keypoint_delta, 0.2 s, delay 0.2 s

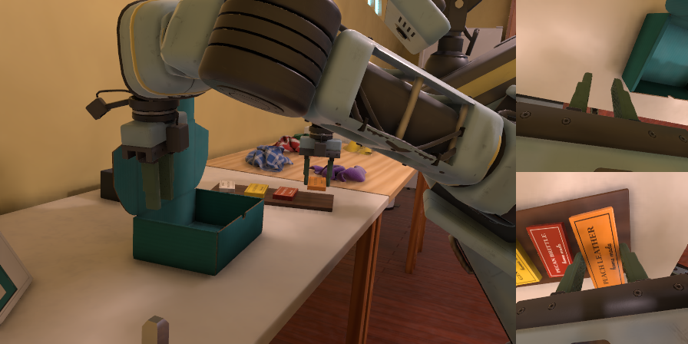R 183 292 1290, 0 100 0, 99 0 -13, 49. L -136 195 696, 5 99 12, 30 -13 95, 30. Base. Camera 1135, 1 21 98, 100 -6 0

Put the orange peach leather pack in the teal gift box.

R476482478504501495496501506 L500500500 B500500500
